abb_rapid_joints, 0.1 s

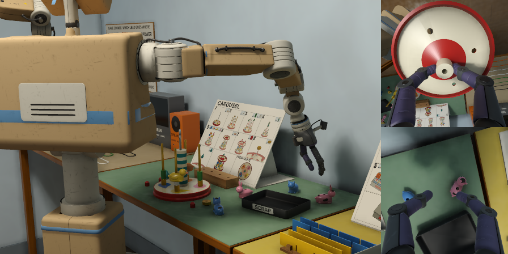R joints 93 68 -118 73 -56 -10 -115, 397 -635 885, 18 -29 -94, -84 -54 0, 42, tips 0 -30 146, 0 29 146. L joints 141 35 -130 103 -75 36 9, 383 315 1127, 0 0 -100, 76 66 0, 22, tips 0 19 146, 0 -19 145. Torso joints 550. Base. Camera -1337 -719 1356, 94 27 -18, 27 -96 -3
T_ROB_R: MoveAbsJ [93.2,67.7,-118.4,73.3,-56.5,-9.8,-115.4], vmax, fine, tool0;
T_ROB_R: g_MoveTo 42.0;
T_ROB_R: Set_thumb [0.0,-29.6,145.5];
T_ROB_R: Set_index [0.0,29.1,146.1];
T_ROB_L: MoveAbsJ [140.6,35.0,-129.6,102.7,-75.0,36.4,9.3], vmax, fine, tool0;
T_ROB_L: g_MoveTo 21.6;
T_ROB_L: Set_thumb [0.0,19.4,146.2];
T_ROB_L: Set_index [0.0,-18.9,145.4];
Set_torso [549.7];
Set_base [0.0,0.0,0.0];

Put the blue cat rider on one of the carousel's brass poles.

T_ROB_R: MoveAbsJ [93.3,61.5,-120.6,72.2,-53.7,-8.0,-118.1], vmax, fine, tool0;
T_ROB_R: g_MoveTo 42.5;
T_ROB_R: Set_thumb [0.0,-30.3,145.6];
T_ROB_R: Set_index [0.0,29.9,146.1];
T_ROB_L: MoveAbsJ [140.7,35.1,-129.5,102.7,-75.1,36.4,9.3], vmax, fine, tool0;
T_ROB_L: g_MoveTo 6.8;
T_ROB_L: Set_thumb [0.0,-1.5,137.7];
T_ROB_L: Set_index [0.0,12.2,129.0];
